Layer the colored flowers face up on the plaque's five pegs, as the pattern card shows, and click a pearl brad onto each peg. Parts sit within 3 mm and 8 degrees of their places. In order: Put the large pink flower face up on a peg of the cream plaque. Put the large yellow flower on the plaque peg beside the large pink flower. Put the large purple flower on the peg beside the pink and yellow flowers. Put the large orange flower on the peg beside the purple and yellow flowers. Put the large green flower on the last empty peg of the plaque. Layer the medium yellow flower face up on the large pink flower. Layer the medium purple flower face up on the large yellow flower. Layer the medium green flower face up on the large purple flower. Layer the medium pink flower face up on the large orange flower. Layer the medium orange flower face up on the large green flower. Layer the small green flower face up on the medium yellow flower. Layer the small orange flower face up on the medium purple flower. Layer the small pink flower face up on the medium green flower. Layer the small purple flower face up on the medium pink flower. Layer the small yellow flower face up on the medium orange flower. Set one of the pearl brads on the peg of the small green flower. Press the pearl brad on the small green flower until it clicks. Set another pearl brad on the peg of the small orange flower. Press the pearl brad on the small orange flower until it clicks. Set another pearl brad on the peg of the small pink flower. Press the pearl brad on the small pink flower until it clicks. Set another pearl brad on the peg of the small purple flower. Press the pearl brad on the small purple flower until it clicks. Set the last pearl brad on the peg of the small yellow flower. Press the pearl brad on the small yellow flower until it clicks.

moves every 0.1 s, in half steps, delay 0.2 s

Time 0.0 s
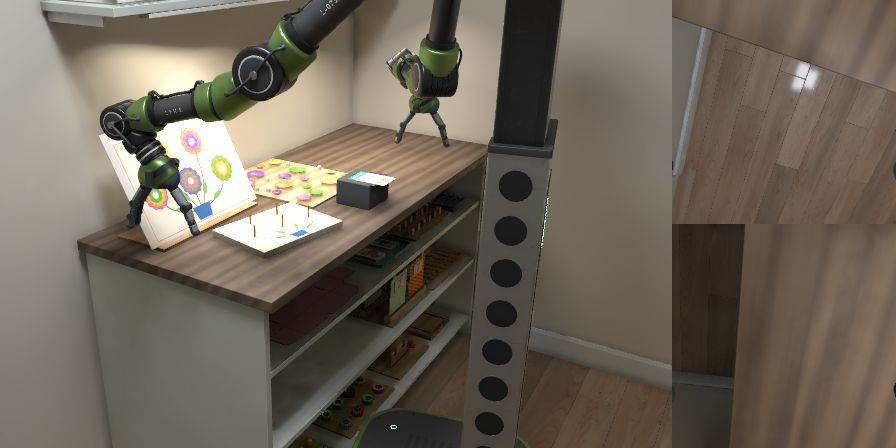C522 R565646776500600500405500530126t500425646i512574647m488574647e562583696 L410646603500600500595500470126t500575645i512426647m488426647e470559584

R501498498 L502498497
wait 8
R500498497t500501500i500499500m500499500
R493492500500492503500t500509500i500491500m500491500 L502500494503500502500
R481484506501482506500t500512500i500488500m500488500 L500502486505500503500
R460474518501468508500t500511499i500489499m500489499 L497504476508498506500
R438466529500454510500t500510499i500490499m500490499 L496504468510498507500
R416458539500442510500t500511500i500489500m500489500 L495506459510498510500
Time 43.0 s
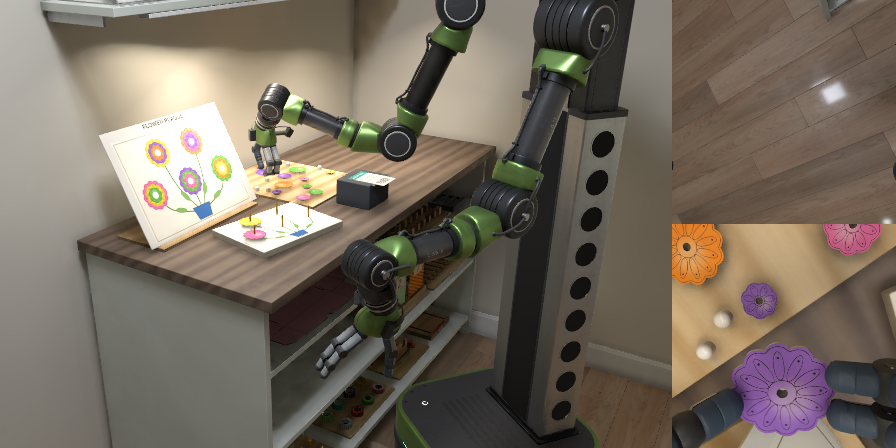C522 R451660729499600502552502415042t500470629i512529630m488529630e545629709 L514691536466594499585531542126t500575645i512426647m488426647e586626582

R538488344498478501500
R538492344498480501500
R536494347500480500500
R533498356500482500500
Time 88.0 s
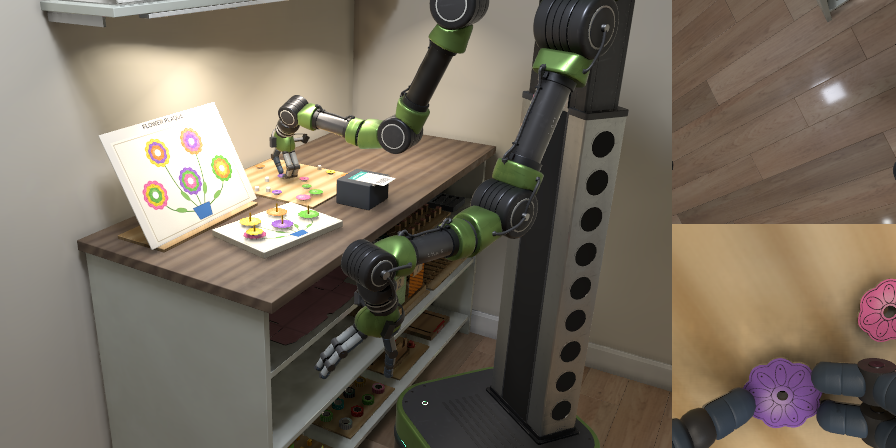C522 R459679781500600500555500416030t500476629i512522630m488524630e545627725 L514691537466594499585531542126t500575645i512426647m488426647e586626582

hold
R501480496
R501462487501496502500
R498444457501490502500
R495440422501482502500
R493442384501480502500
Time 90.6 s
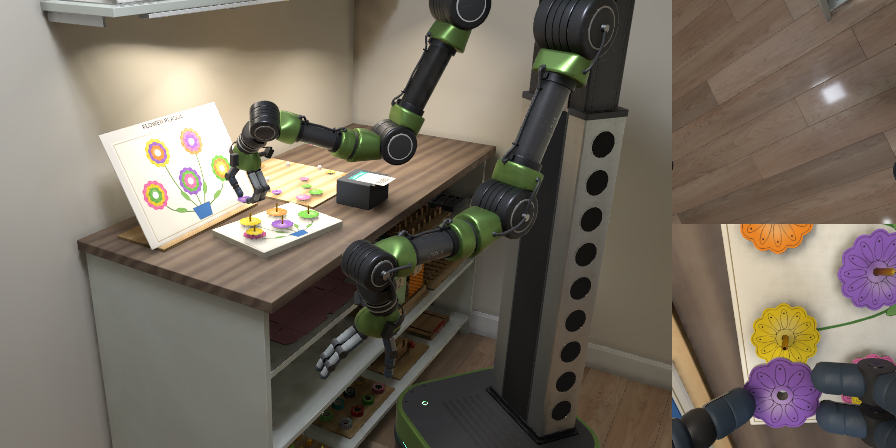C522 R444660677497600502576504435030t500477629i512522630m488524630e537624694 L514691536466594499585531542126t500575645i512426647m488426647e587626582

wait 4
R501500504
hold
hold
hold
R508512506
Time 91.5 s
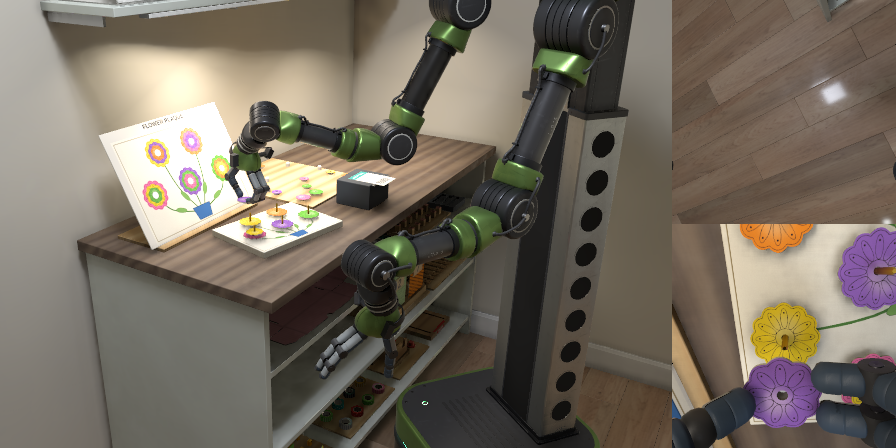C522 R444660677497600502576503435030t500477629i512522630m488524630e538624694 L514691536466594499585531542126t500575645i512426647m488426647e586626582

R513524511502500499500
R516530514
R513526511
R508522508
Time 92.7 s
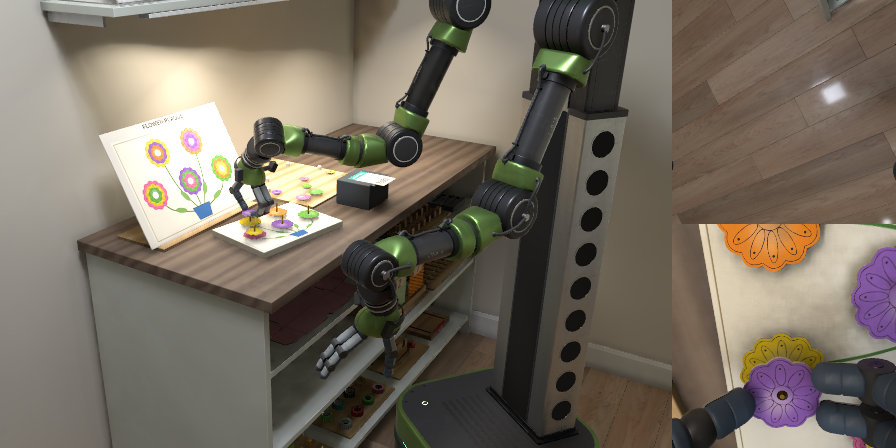C522 R446672680498600503576504435030t500477629i512522630m488524630e541626696 L514691536466594499585531542126t500575645i512426647m488426647e586626582

hold
R502500501
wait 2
Rt500502499i500499500m500499500
R501496502500502500500t500500499i500499500m500499500
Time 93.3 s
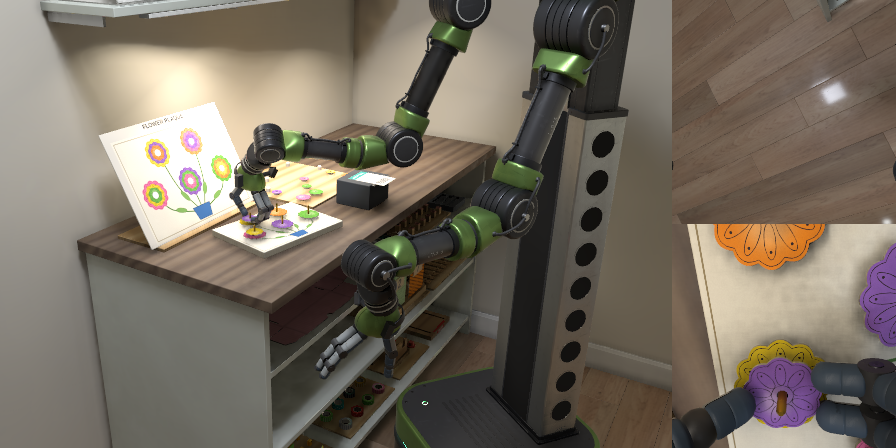C522 R446674679498600503576504435030t500477629i512522630m488524630e542626696 L514691536466594499585531542126t500575645i512426647m488426647e586626582

R500492500t500498500i500502500m500502500
R500486500t500497500i500503500m500503500
R502472499t500496501i500505500m500505500
R505458505499502502500t500496501i500505500m500503500
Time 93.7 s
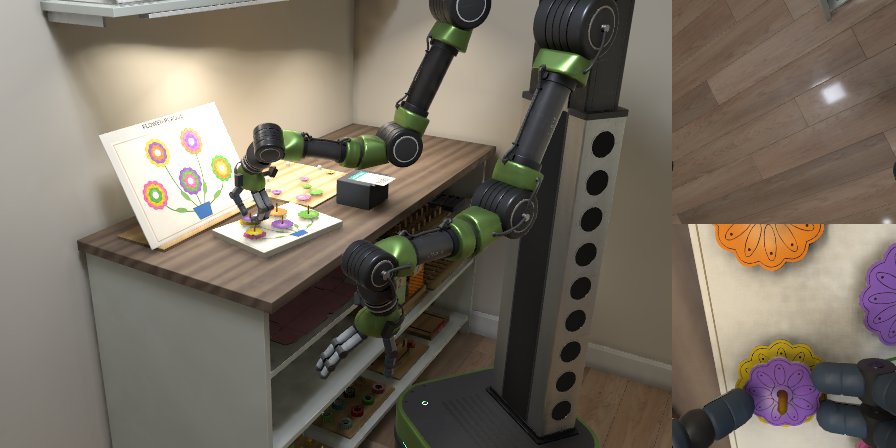C522 R446673679498600503575504434032t500475629i512524630m488525630e541626696 L514691536466594499585531542126t500575645i512426647m488426647e586626582

R520444526498512501500
R539440551498524501500t500498500
R560442581498534499500
R576452603499538498500
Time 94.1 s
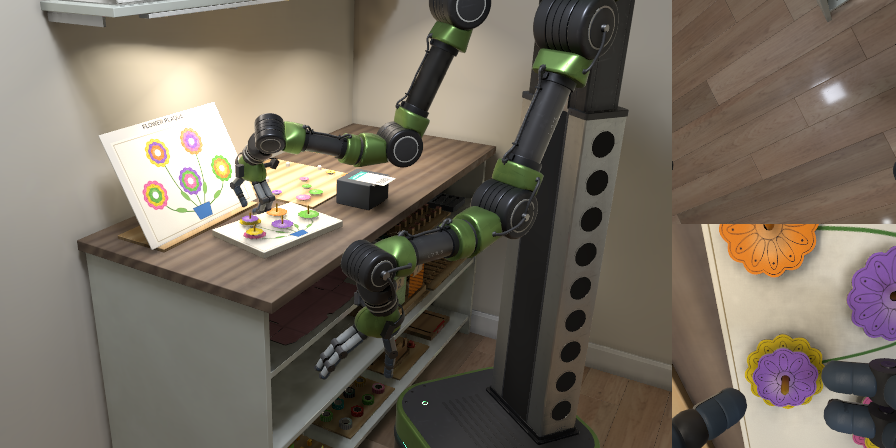C522 R448665683497600502571504430040t500471629i512528630m488528630e543627697 L514691536466594499585531542126t500575645i512426647m488426647e586626582

R585464618499538498500
R587476625499534498500
R585486628499532498500
R584494630499530498500
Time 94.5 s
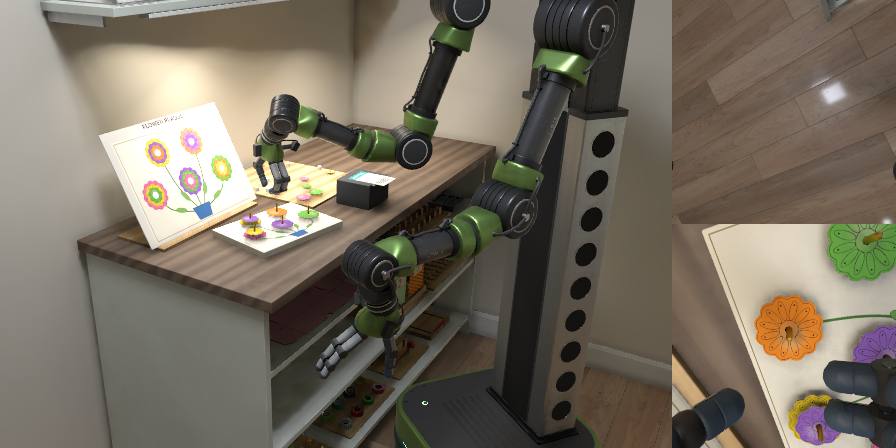C522 R461658700498600502555503417041t500471629i512528630m488528630e552630703 L514691536466594499585531542126t500575645i512426647m488426647e586626582

R582504631499528498500
R578514630499526498500
R573530629499522498500
R568542626499520498500
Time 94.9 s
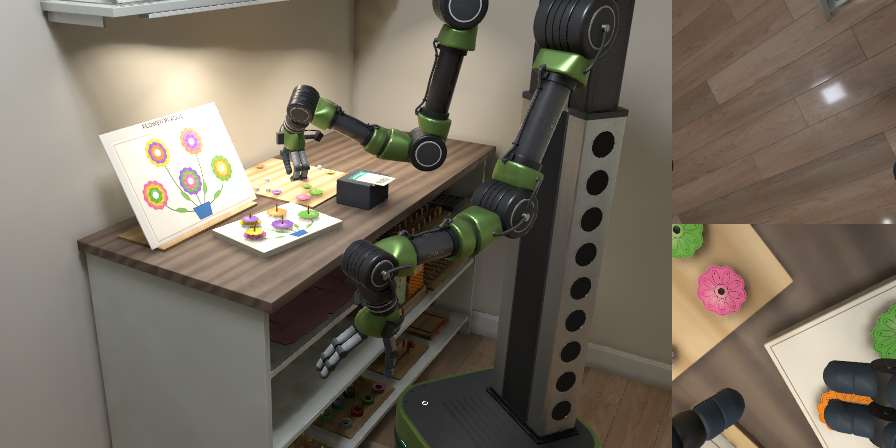C522 R474658722499600501541501409041t500471629i512528630m488528630e563633708 L514691536466594499585531542126t500575645i512426647m488426647e586626582

R556556613500516500500
R544564592500512500500
R527562561500508500500
R516554535
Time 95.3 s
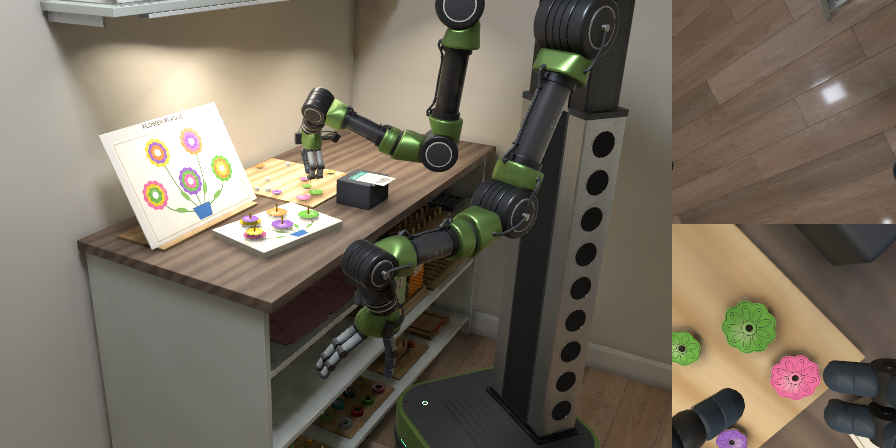C522 R484667741499600500531500405041t500471629i512528630m488528630e571634709 L514691536466594499585531542126t500575645i512426647m488426647e586626582

R507534517
hold
hold
hold
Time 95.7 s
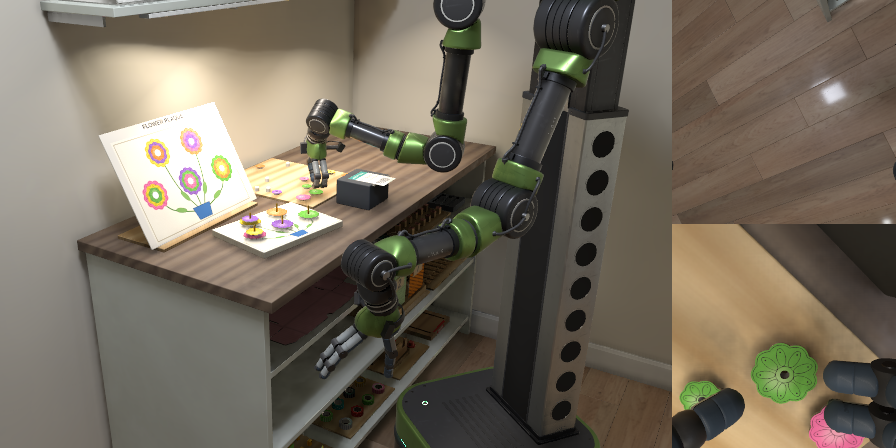C522 R485674746500600500529500404041t500471629i512528630m488528630e573634709 L514691536466594499585531542126t500575645i512426647m488426647e586626582

hold
R502516499
R501530498
R501532498
R501522498
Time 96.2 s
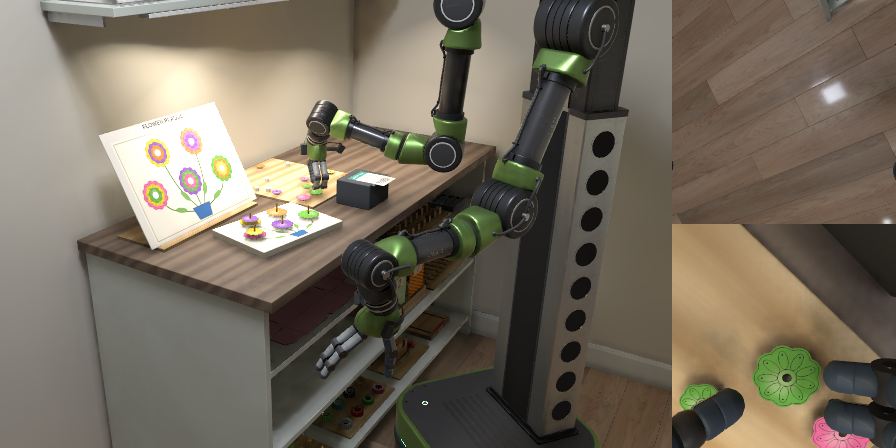C522 R485676746500600500529500404041t500471629i512528630m488528630e574634709 L514691536466594499585531542126t500575645i512426647m488426647e586626582

hold
hold
hold
R501498502
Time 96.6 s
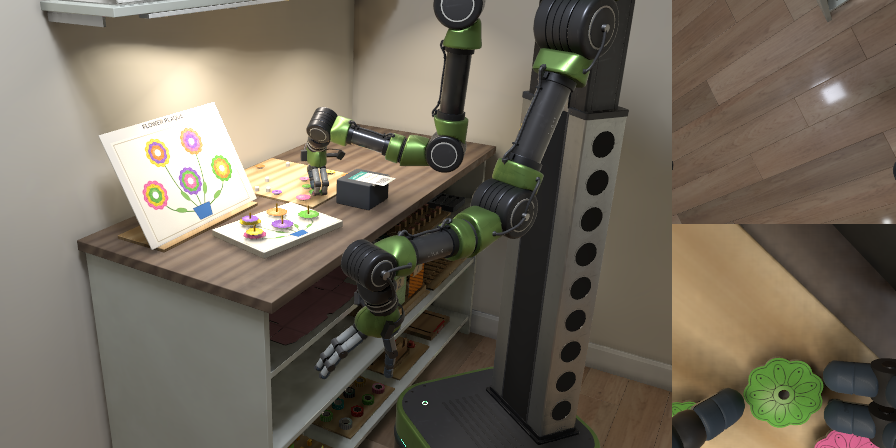C522 R485679746500600500529500404041t500471629i512528630m488528630e574634709 L514691536466594499585531542126t500575645i512426647m488426647e586626582

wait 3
Rt500504500i500496500m500496500
Rt500505500i500495500m500495500
Rt500505500i500495500
Rt500505500i500495500m500495500
Rt500505500i500495500m500495500
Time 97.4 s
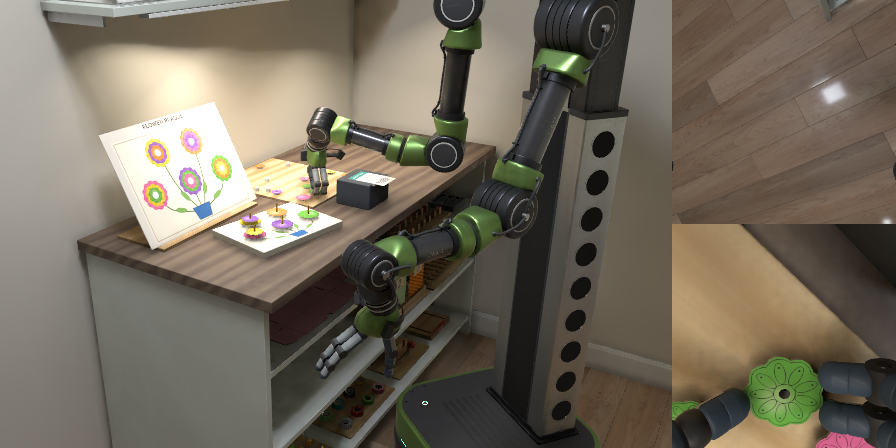C522 R485679746500600500529500404032t500475629i512524630m488524630e574634709 L514691536466594499585531542126t500575645i512426647m488426647e586626582

Rt500500501i500500501m500500501
Rt500502498i500499499m500499499
Rt500503498i500498499
Rt500504498i500497499m500497499
hold
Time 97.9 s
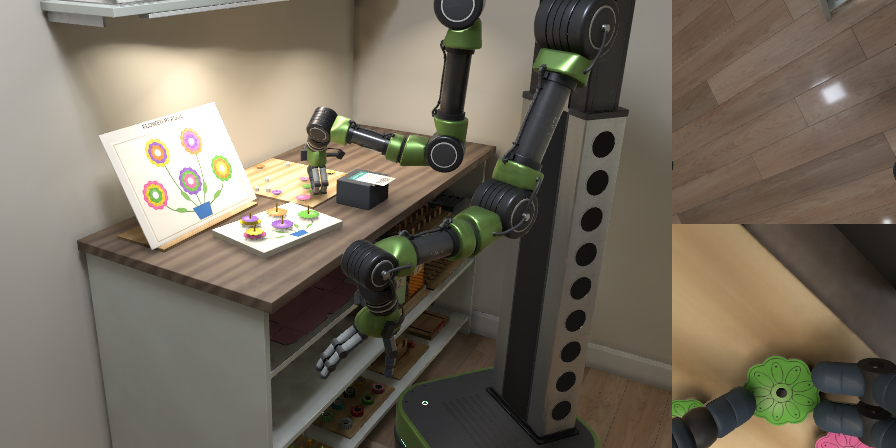C522 R485679746500600500529500404029t500477629i512523631m488523630e574634709 L514691536466594499585531542126t500575645i512426647m488426647e586626582

hold
R502482499500496500500
R500460494500490500500
R492432471502478499500
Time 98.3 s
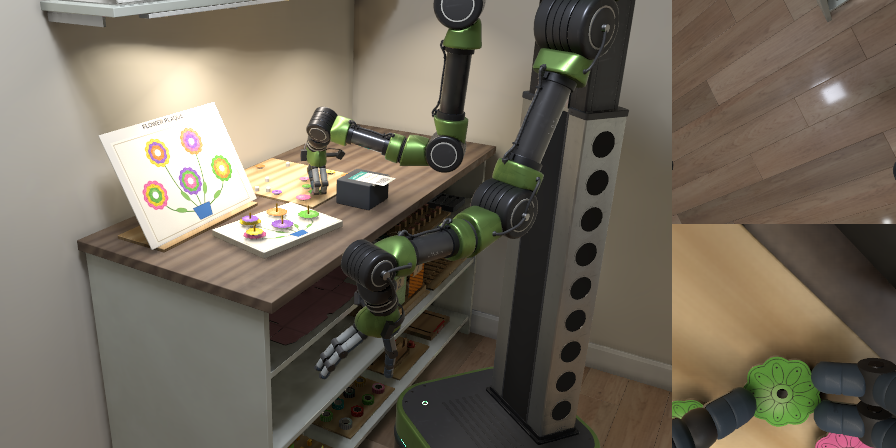C522 R485679746500600500530500405029t500477629i512523631m488523631e574634709 L514691536466594499585531542126t500575645i512426647m488426647e586626582

R483418445502464499500t500503499i500497499
R470418409502458501500t500503499i500497499m500497499
R469434405501462502500t500499501i500500501m500500501
R481460431t500501501i500499500m500498500
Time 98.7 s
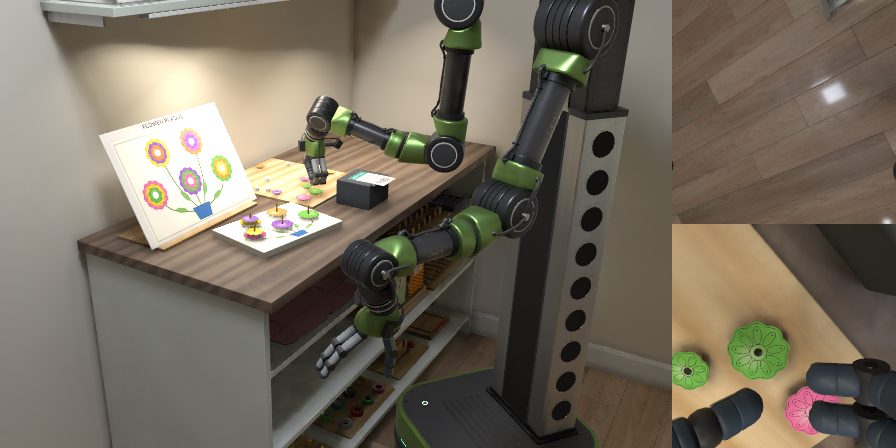C522 R483667738500600501545501411021t500481627i512519630m488519630e573634709 L514691536466594499585531542126t500575645i512426647m488426647e586626582

R491482467t500498502i500501501m500501501
Rt500499501i500500501m500500501
hold
hold
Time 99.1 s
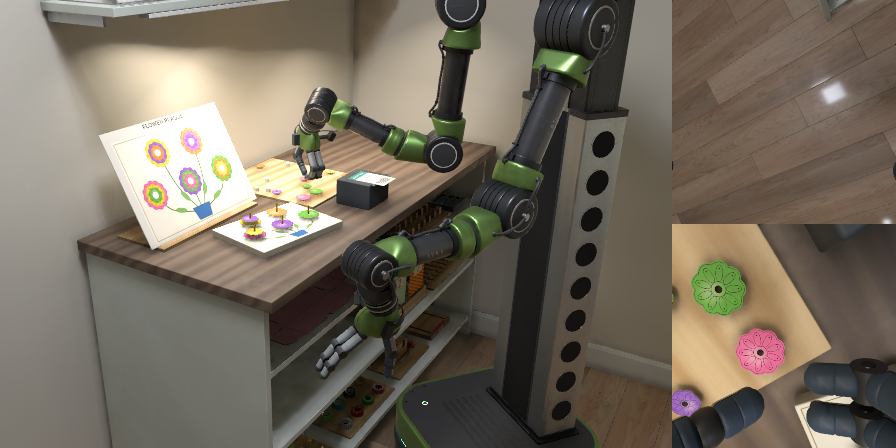C522 R480662729499600501554502416022t500480629i512519631m488519631e572634709 L514691536466594499585531542126t500575645i512426647m488426647e586626582

R514522536500516500500t500494501i500506500m500506500
R524544570499530498500t500490500i500509499m500509499
R533566597498542499500
R533568595498544499500t500495500i500505500m500505500
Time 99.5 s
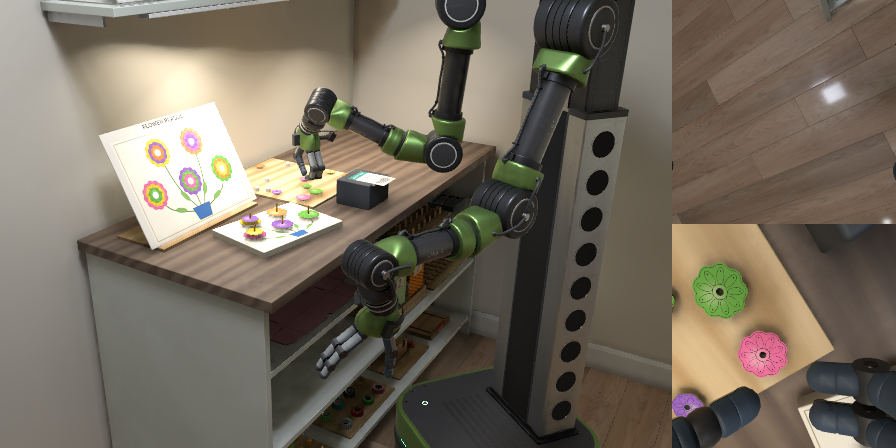C522 R481665734499600501548501412032t500475630i512524631m488524631e572634709 L514691536466594499585531542126t500575645i512426647m488426647e586626582

R523552566498532501500
hold
R505508511
hold
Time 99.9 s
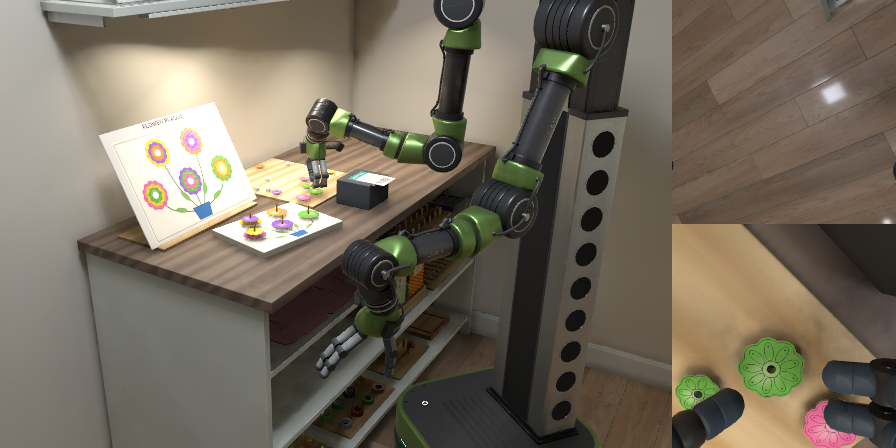C522 R485674746500600499530499404041t500470630i512528631m488528631e573634709 L514691537466594499585531542126t500575645i512426647m488426647e586626582

hold
R502498499
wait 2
R500498500
hold
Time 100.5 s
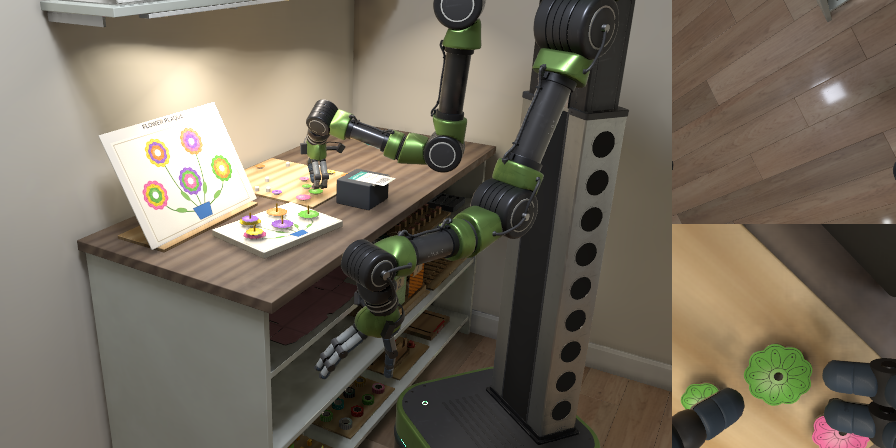C522 R485674746500600500529500404041t500470630i512528631m488528631e573634709 L514691536466594499585531542126t500575645i512426647m488426647e586626582

hold
R501508504
R502516506
R502522506
R501522504
R501518502
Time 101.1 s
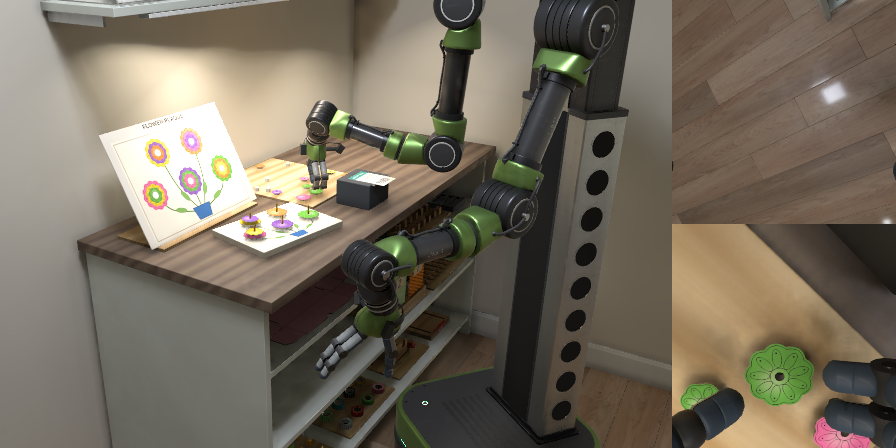C522 R485676747500600500529500404041t500470630i512528631m488528631e573634709 L514691536466594499585531542126t500575645i512426647m488426647e586626582

R502512501
R502506501
hold
hold
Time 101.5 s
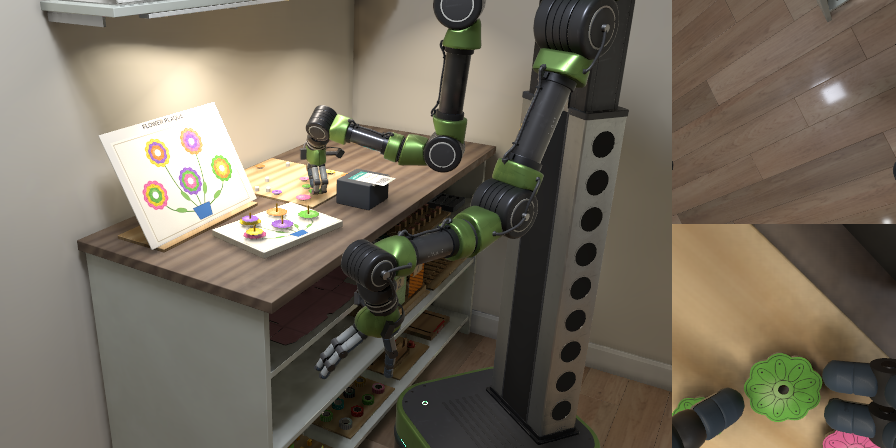C522 R485679747500600500529500404041t500470630i512528631m488528631e573634709 L514691536466594499585531542126t500575645i512426647m488426647e586626582

hold
Rt500504500i500496500m500496500
Rt500505500i500495500m500495500
Rt500505500i500495500m500495500
Rt500505500i500495500m500495500
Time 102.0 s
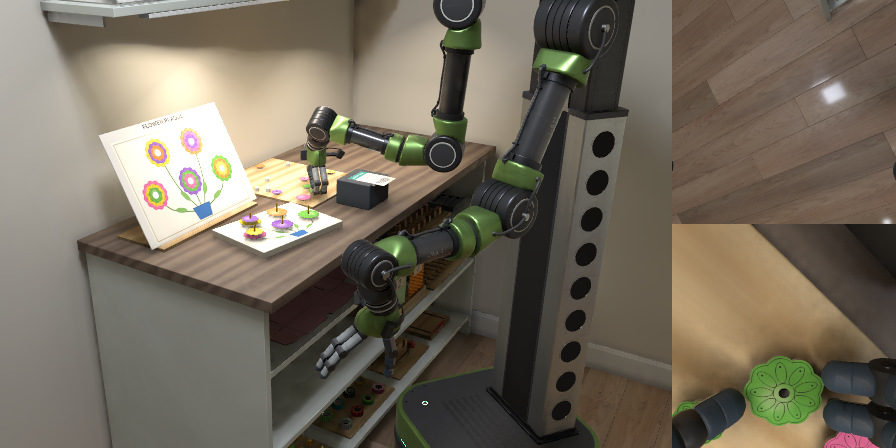C522 R485679747500600500529500404035t500473630i512526631m488526631e574634709 L514691536466594499585531542126t500575645i512426647m488426647e586626582

Rt500505500i500495500m500495500
R502500499t500501499i500499499m500499499
Rt500503498i500498499m500499499
hold
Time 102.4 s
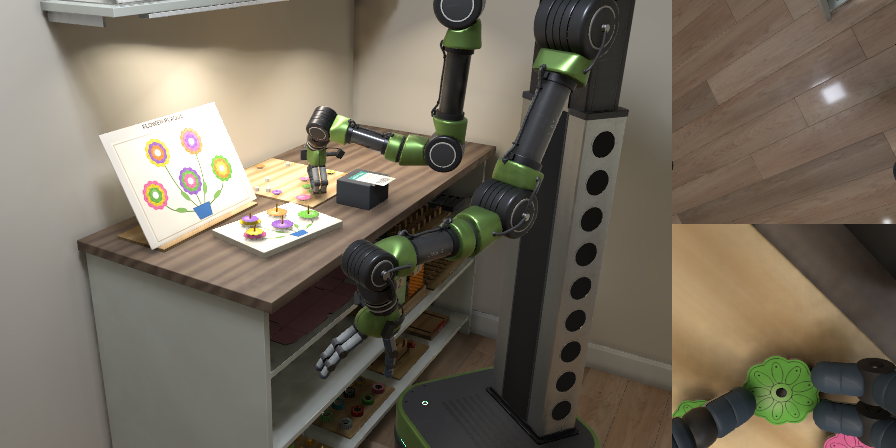C522 R485679747500600500529500404029t500476630i512522631m488522631e573634709 L514691536466594499585531542126t500575645i512426647m488426647e586626582

Rt500504498i500497499m500497499
hold
hold
hold
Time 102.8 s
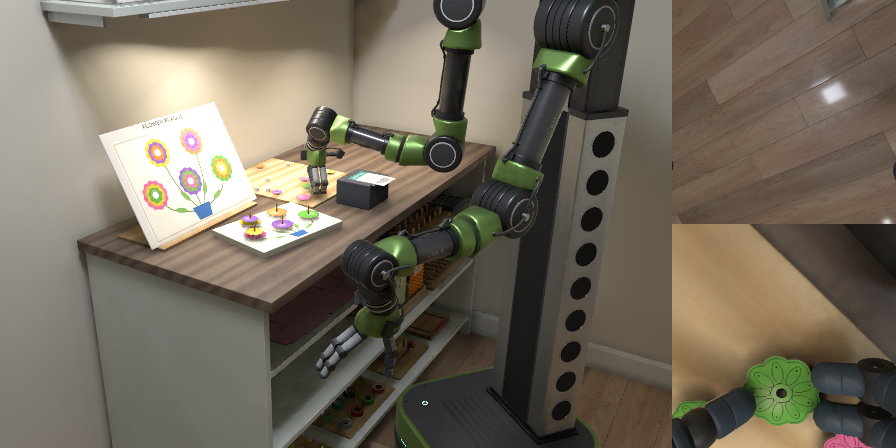C522 R485679747500600500529500404029t500477629i512522630m488522630e574634709 L514691536466594499585531542126t500575645i512426647m488426647e586626582

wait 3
R502480499500498500500
R499458496500494500500
R494430477502484499500
R486414450502474499500
R475416411502464499500
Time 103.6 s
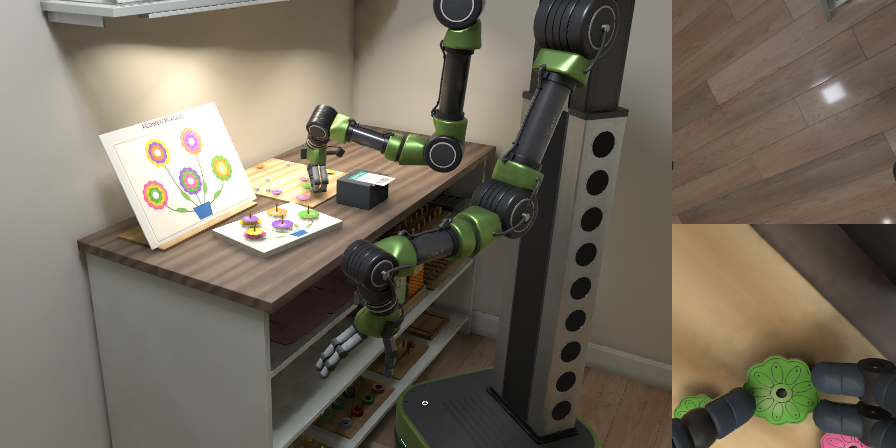C522 R485675746500600500531500405029t500477629i512522630m488522630e573634709 L514691536466594499585531542126t500575645i512426647m488426647e586626582

R466426379502462501500
R460446355501464502500
R457462346501468502500
R456476342500472500500
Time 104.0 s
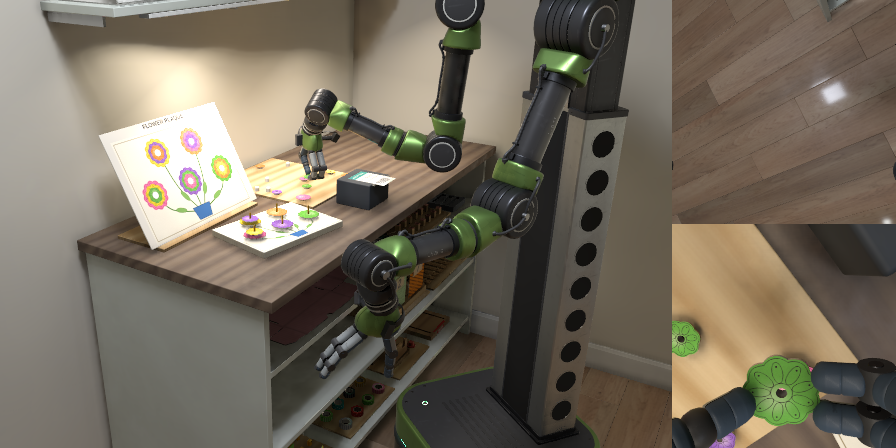C522 R481662732499600502549502413029t500477629i512522630m488522630e571634708 L514691536466594499585531542126t500575645i512426647m488426647e586626582

R456486340500476500500
R456492340500482500500
R456498342498484501500
R461504353498488501500
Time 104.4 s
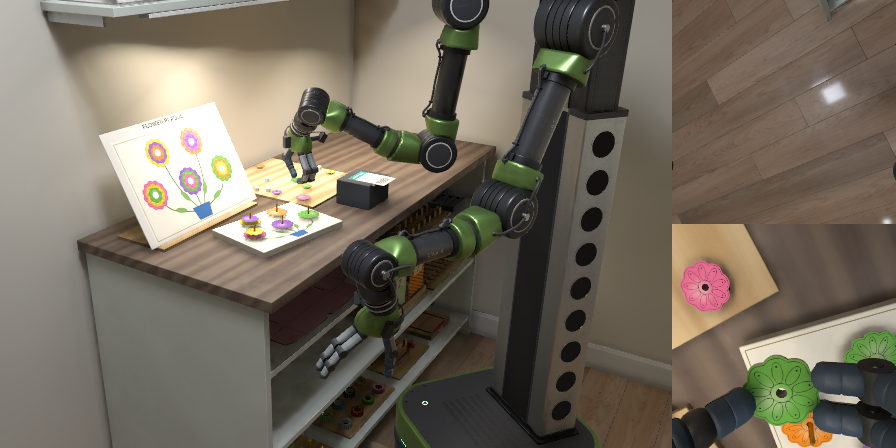C522 R473658706499600503562503422029t500477629i512522630m488522630e563633705 L514691536466594498585531542126t500575645i512426647m488426647e586626582

R466508370499490502500
R474512399501492502500
R482512428
R491508459
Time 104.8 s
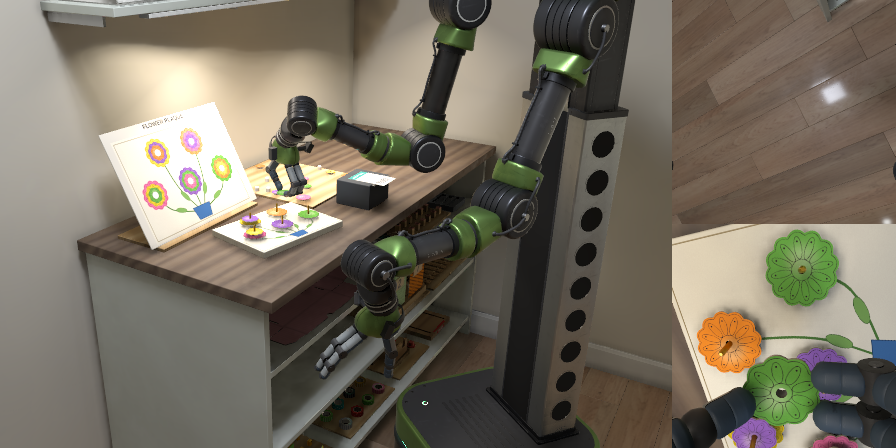C522 R466659681498600503567504426029t500477629i512522630m488522630e554631698 L514691536466594499585531542126t500575645i512426647m488426647e586626582

hold
hold
hold
hold
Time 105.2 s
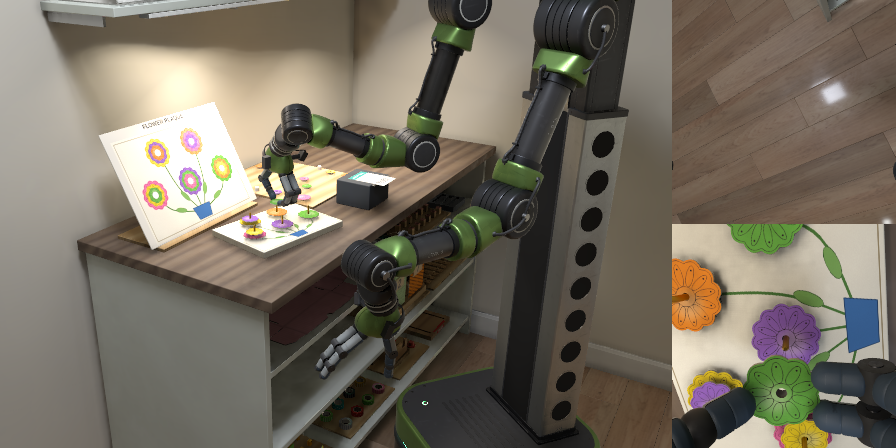C522 R465660674498600503569504427029t500477629i512522630m488522630e552630696 L514691536466594499585531542126t500575645i512426647m488426647e586626582

hold
hold
R501498504
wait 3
R508512506
R515526508
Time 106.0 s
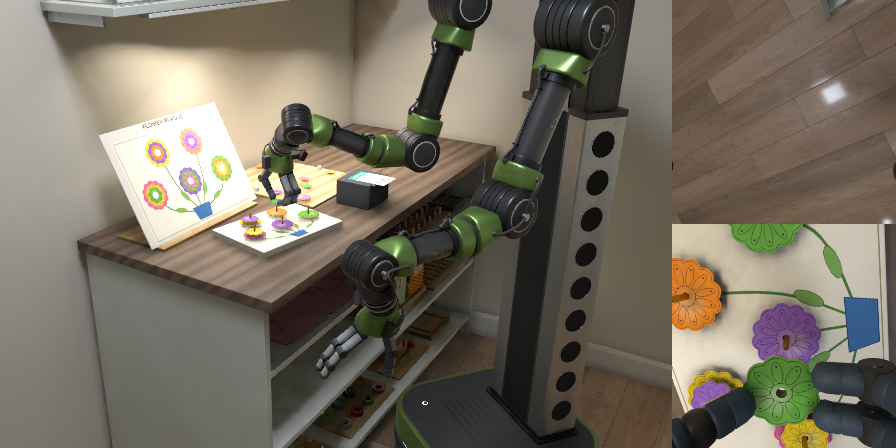C522 R464660674498600503569504427029t500477629i512522630m488522630e552630696 L514691536466594499585531542126t500575645i512426647m488426647e586626582

R517532510
R513526509501500502500
R508522506
R505520503
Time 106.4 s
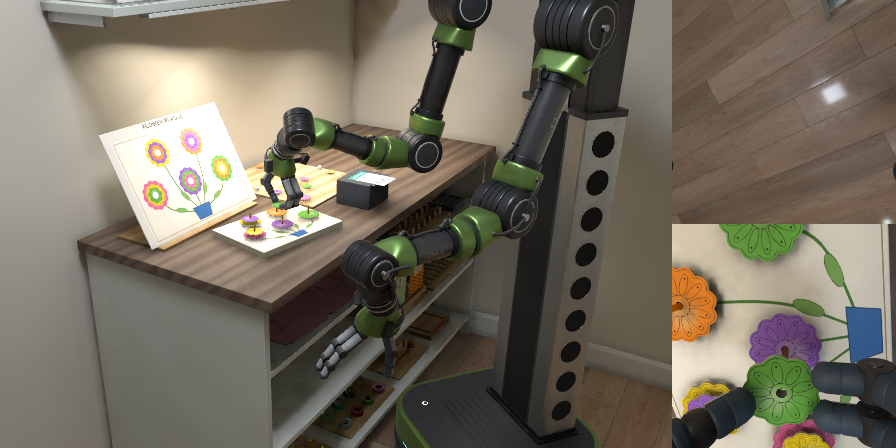C522 R466664675498600503568504427029t500477629i512522630m488522630e555631698 L514691536466594499585531542126t500575645i512426647m488426647e586626582

R502518501
R500518500
R501524502
R501530502
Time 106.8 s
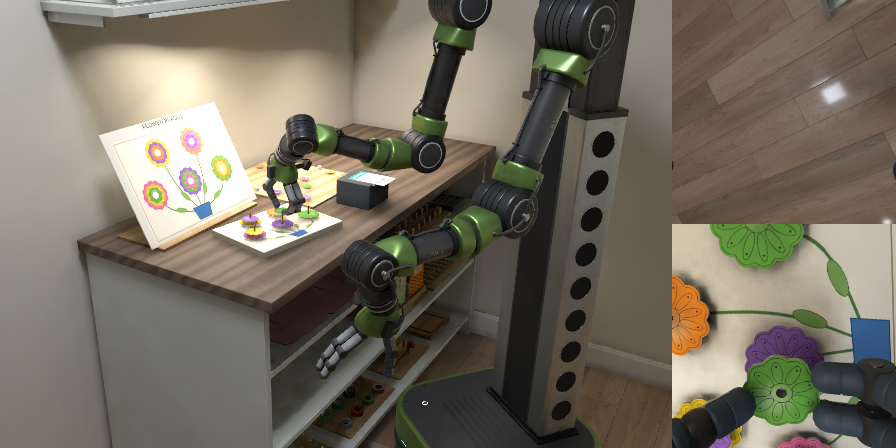C522 R467667676497600504569505427029t500477629i512522630m488522630e556631698 L514691536466594499585531542126t500575645i512426647m488426647e586626582

R502530501
R502528501
hold
hold
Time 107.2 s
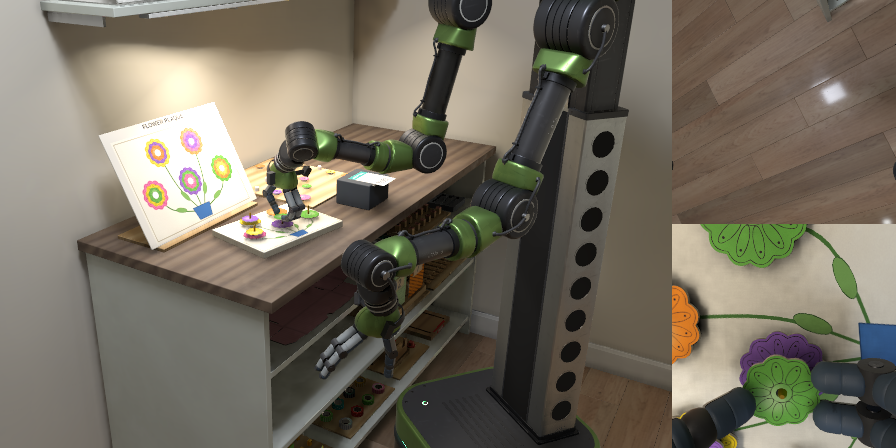C522 R467672676497600504568505427029t500477629i512522630m488522630e557631699 L514691536466594499585531542126t500575645i512426647m488426647e586626582

hold
hold
Rt500503499i500498499m500498499
R501496502t500501500i500499500m500499500
R501494502t500499500i500501500m500501500
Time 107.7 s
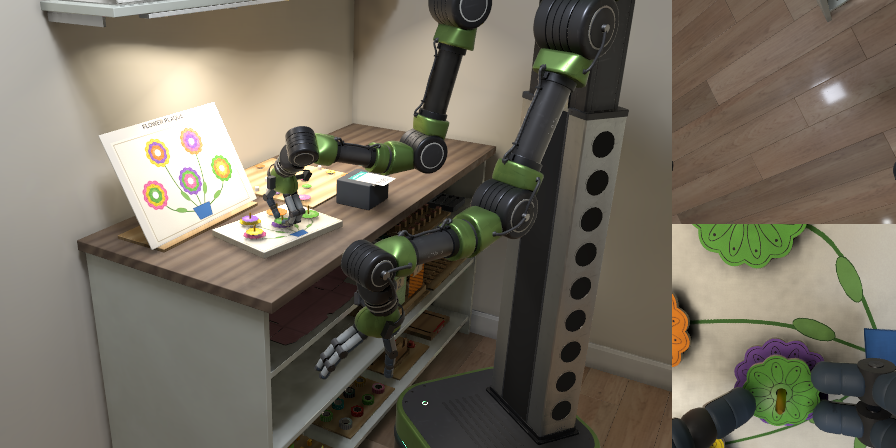C522 R467674676497600503568505427029t500477629i512522630m488522630e557632699 L514691536466594499585531542126t500575645i512426647m488426647e586626582

R501488502t500498500i500502500m500503500
R502472501t500496500i500504500m500504500
R502452506t500495500i500505500m500505500
R506436536m500504500
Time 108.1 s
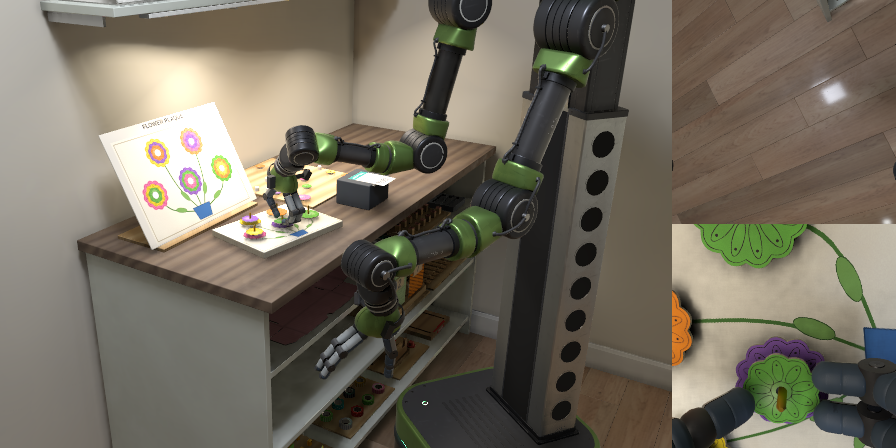C522 R467673676497600503568505427032t500475629i512524631m488524630e557631699 L514691536466594499585531542126t500575645i512426647m488426647e586626582

R512430572498502499500
R520438615t500499500
R525452642497504497500
R528470660
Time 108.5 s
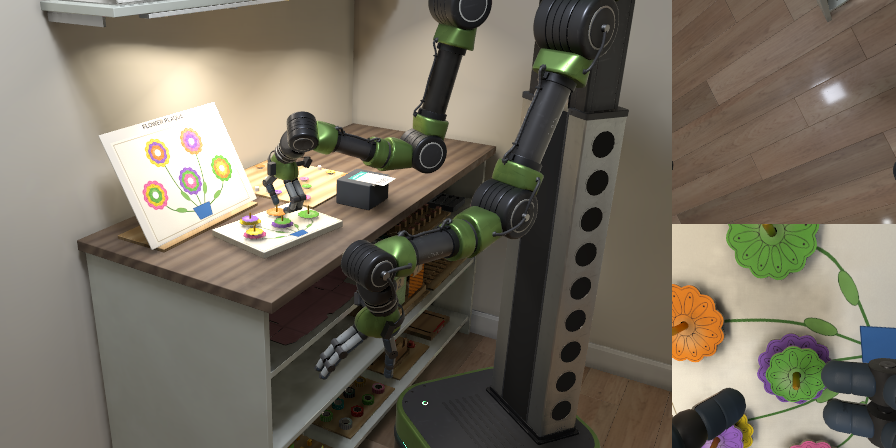C522 R468663683497600503568504427040t500471629i512528631m488528631e559632701 L514691536466594499585531542126t500575645i512426647m488426647e586626582

R530488666499504498500
R532512666
R530534660499504498500
R528556638
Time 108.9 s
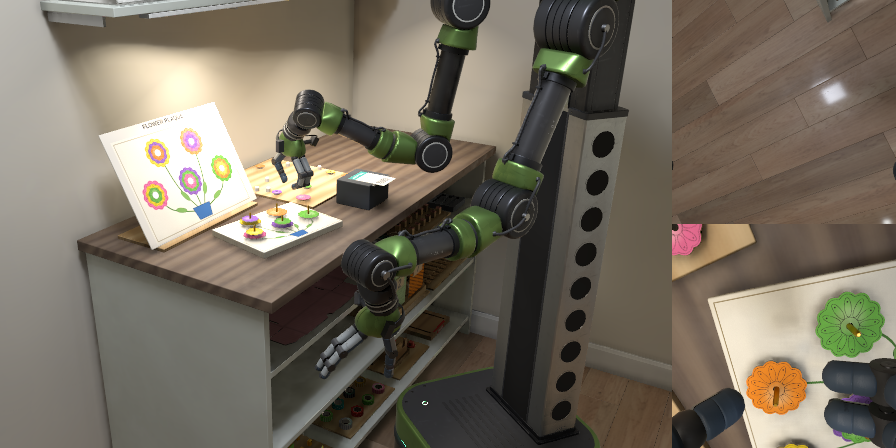C522 R472658709499600501567502426041t500471629i512528631m488528631e565633707 L514691536466594499585531542126t500575645i512426647m488426647e586626582

R524572610499502498500
R517572570
R511564539500500500500
R505540517
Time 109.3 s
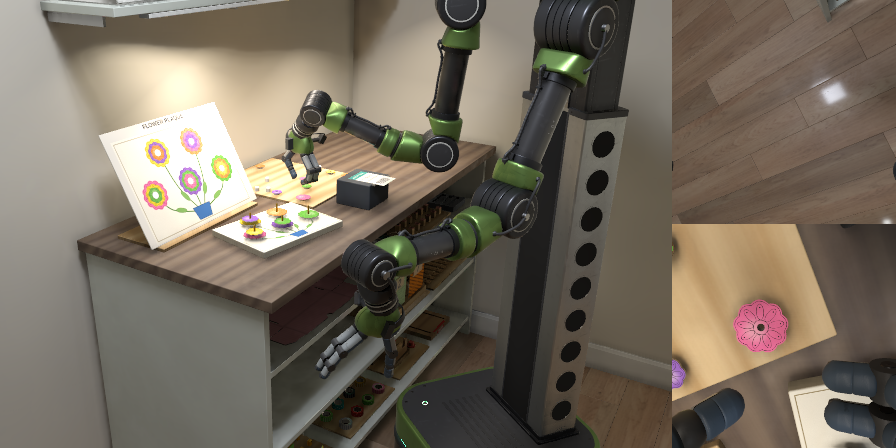C522 R476667731500600500566500425041t500471629i512528631m488528631e571634709 L514691536466594499585531542126t500575645i512426647m488426647e586626582

hold
hold
hold
hold
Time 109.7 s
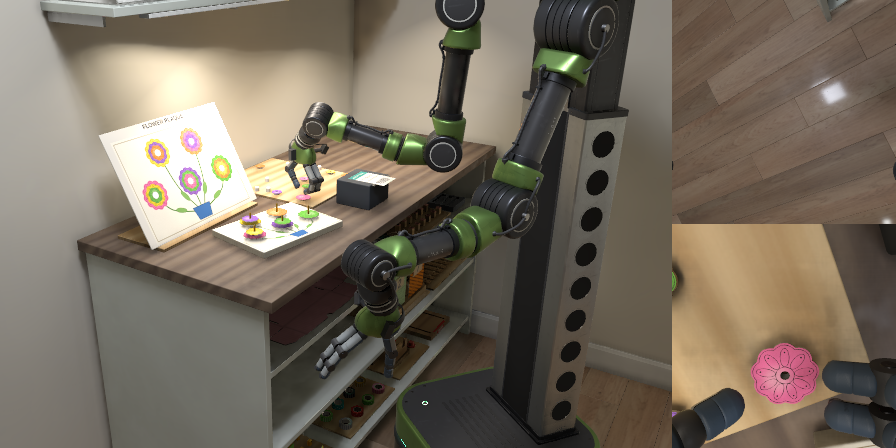C522 R477674734500600500566500425041t500471629i512528631m488528631e572634709 L514691536466594499585531542126t500575645i512426647m488426647e586626582

hold
R502498499
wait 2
R502514499
R504528499
R504532499
R502522499
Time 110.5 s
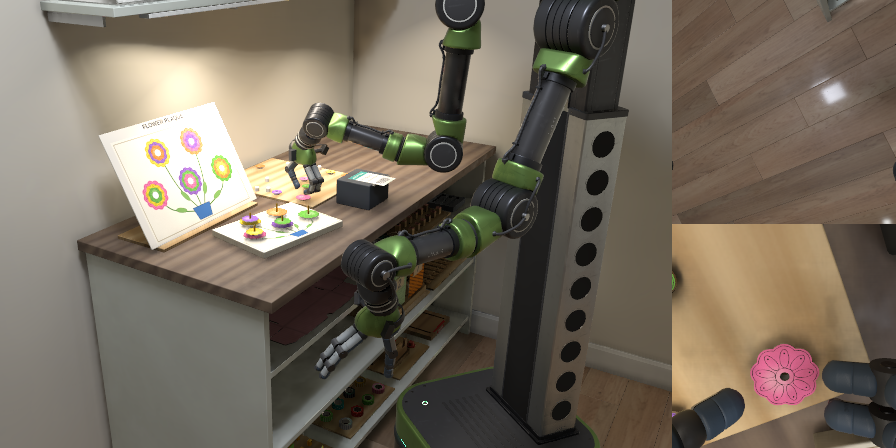C522 R477675734500600500566500425041t500471629i512528631m488528631e573634709 L514691536466594499585531542126t500575645i512426647m488426647e586626582

R500510500
hold
R502500499
hold
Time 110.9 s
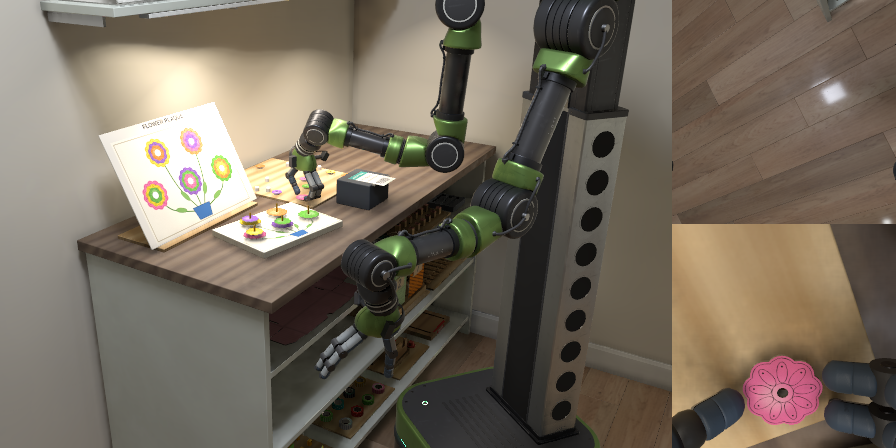C522 R477679734500600500566500425041t500471629i512528631m488528631e573634709 L514691536466594499585531542126t500575645i512426647m488426647e586626582

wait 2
Rt500504500i500496500m500496500
Rt500505500i500495500m500495500
Rt500505500i500495500m500495500
Rt500505500i500495500m500495500
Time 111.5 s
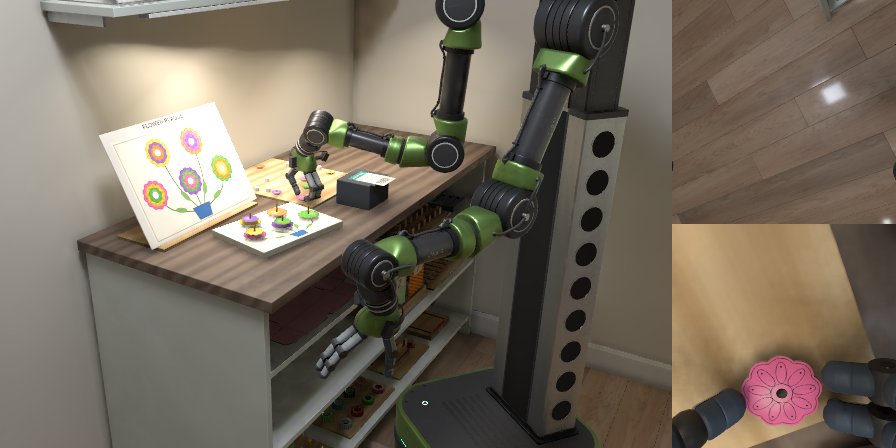C522 R477679734500600500566500425035t500474629i512525631m488526631e574634709 L514691536466594499585531542126t500575645i512426647m488426647e586626582

Rt500505500i500501500m500495500
Rt500501500i500499500m500499500
Rt500503498i500497499m500498499
hold
